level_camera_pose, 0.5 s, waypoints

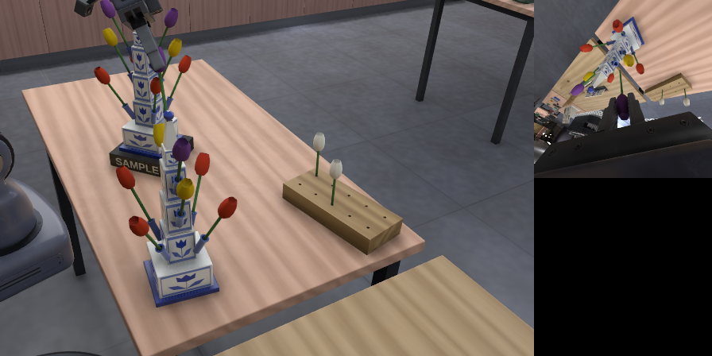R -178 353 877, 41 84 -36, -8 43 90, 20. Base. Camera 759, 2 56 83, 100 -3 0
R456588469541584464492543590020 B500500500

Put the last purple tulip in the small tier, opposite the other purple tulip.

R454593466541584464492543590018
